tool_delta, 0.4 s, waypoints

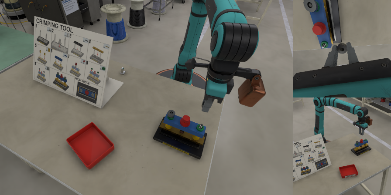R 209 410 359, 1 100 0, 30 0 95, 24. Base. Camera 564, 2 73 69, 100 -3 0

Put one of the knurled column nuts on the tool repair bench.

R501538515500500587476 B500500500
